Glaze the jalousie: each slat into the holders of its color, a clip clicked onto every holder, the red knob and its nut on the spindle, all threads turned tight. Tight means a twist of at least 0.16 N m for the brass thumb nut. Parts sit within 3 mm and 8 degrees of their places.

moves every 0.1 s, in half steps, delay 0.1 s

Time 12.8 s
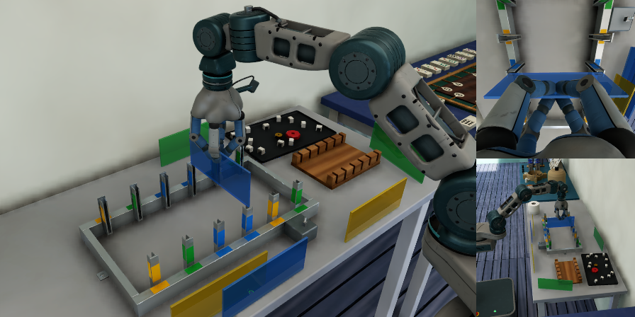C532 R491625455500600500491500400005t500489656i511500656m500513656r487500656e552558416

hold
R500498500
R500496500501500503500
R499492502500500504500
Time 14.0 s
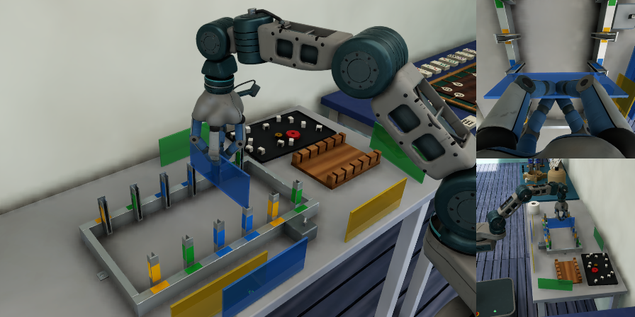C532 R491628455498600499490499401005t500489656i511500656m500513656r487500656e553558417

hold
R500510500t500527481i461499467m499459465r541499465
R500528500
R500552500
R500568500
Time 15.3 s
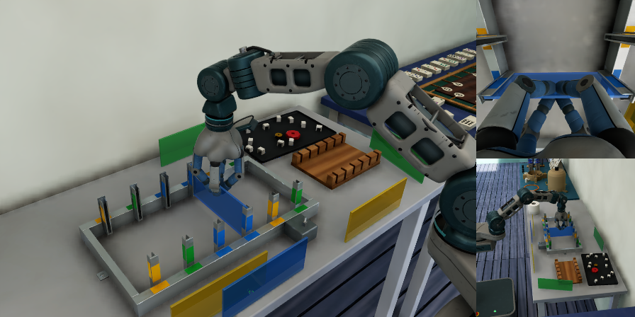C532 R491649455498600499490499401005t500489656i511500656m500513656r487500656e551563419

Rt500515492i478499486m499477485r524499485
Rt500501500i501500500m500500501r500500499
Rt500498500i502500500m500502500r498500500
R501500498t500496500i504500500m500504500r496500500
Rt500490500i509500500m500509499r491500500
R500500500t500488500i511500500m500510499r490500500
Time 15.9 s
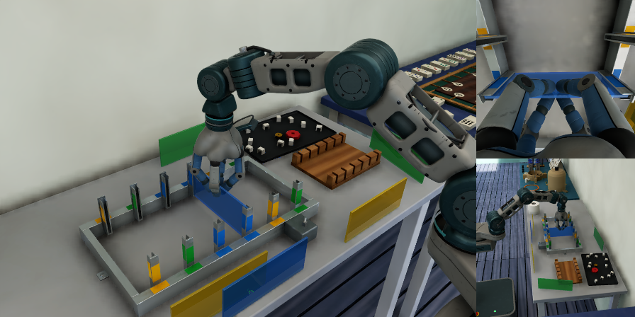C532 R491648455498600499490499401011t500486657i515500657m500516657r484500657e551563419

Rm500508500
Rt500497501i504500501m500503501r497500501
R500492500t500499501i502500501m500501501
R500478500e508498498
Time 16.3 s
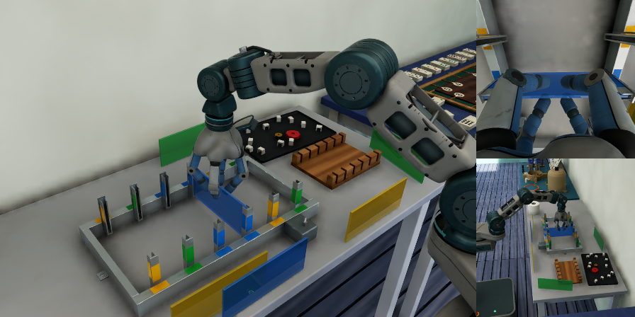C532 R491648455498600499490499401031t500475657i525500657m500525657r474500657e551563419

R507460500500502500500
R519448500500508500500
R538452500500518500500
R559468500500528500500
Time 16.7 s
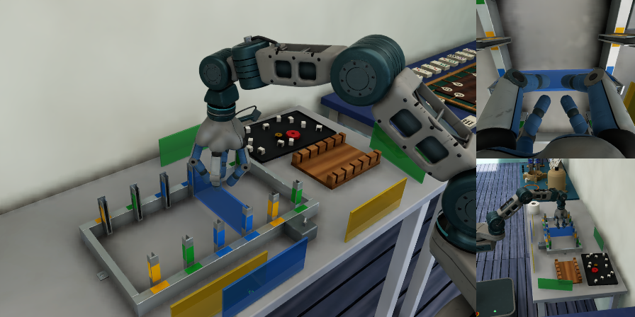C532 R493641456498600499487499401032t500475658i525500657m500525657r475500658e554561418

R574482499498534499500
R578488500498536499500
R575492500498536499500
R575494500500536500500
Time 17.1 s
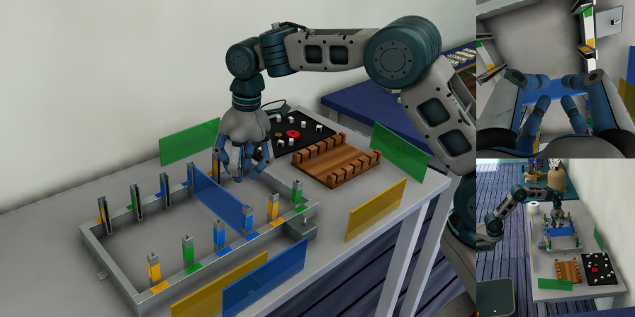C532 R507636455498600500465499406032t500475658i525500657m500525657r475500658e566552416

R575496500499536497500
R575498500499536497500
R575498500498534499500
R577498499500534500500
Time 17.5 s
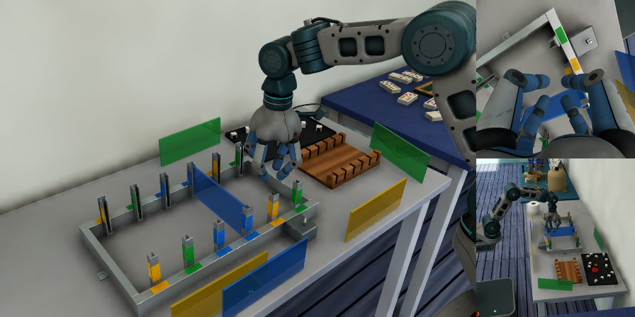C532 R523635455498600500441499419032t500475658i525500657m500525657r475500658e578546414

R577498499500536500500
R575500500498536499500
R575502500498536499500
R575502500499536497500
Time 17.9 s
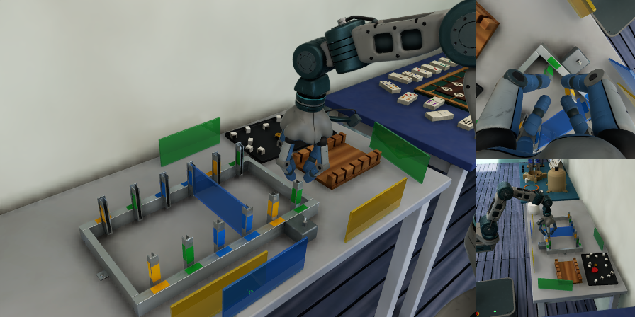C532 R539635455498600501422499437032t500475658i525500657m500525657r475500658e590541411

R575502500499536497500
R575504500498536499500
R577506502498536499500
R577506502498534499500
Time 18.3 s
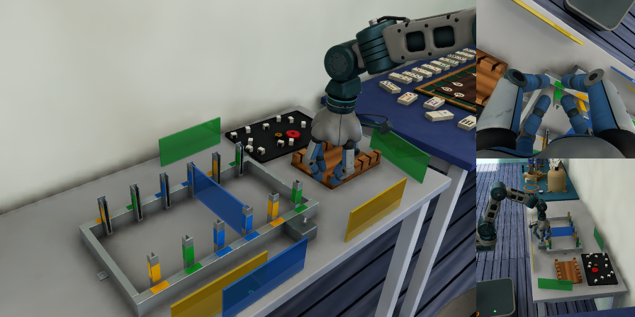C532 R555636455499600501408499460032t500475658i525500657m500525657r475500658e601538407

R575508500498534499500e548496488
R574510499500536500500
R575514498500536500500
R574518499498534499500
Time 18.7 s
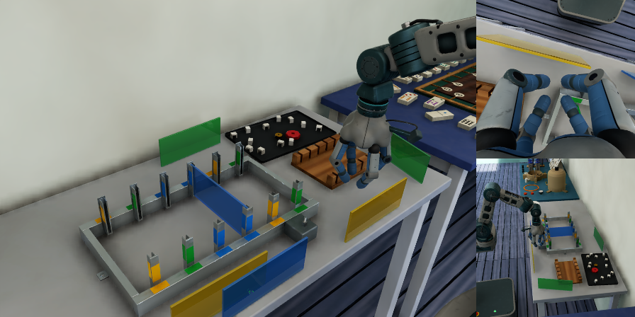C532 R572637455499600500401499486032t500475658i525500657m500525657r475500658e611537404

R561522501499528497500
R541522502501520498500
R521518501500510500500
R507508500500504500500
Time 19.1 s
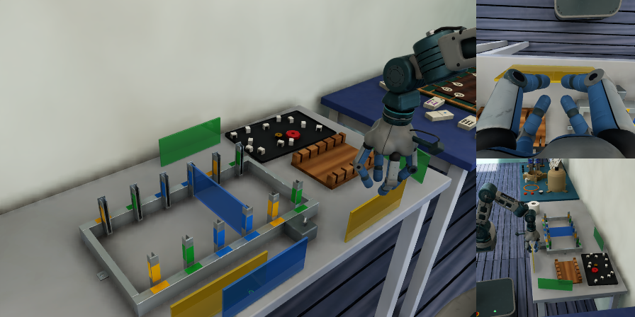C532 R585642454500600500400500506032t500475658i525500657m500525657r475500658e616536403

hold
hold
hold
R500512500
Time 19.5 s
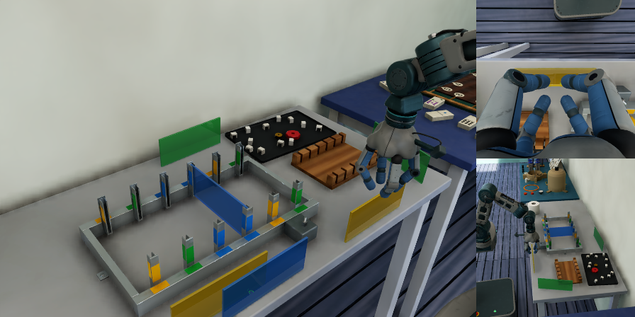C532 R586643454500600500400500508032t500475658i525500657m500525657r475500658e616537403

R500524500498500499500t500506500i495500500m500495500r506500500
R499534502
R499540502t500506500i495500500m500495500r506500500
R500536500t500506500i495500500m500495500r506500500
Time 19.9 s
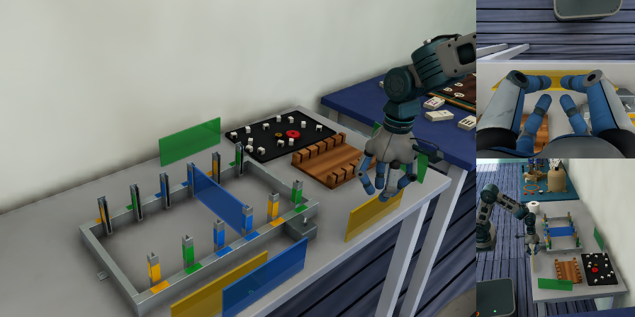C532 R585647454501600499400501508024t500479658i522500658m500522658r478500658e615538406

R500528500t500506500i495500500m500495500r506500500
R501516498t500506500i495500500m500495500r506500500
Rt500506499i495500500m500495500r507500499
Rt500500499i495500500m500495500r501500499
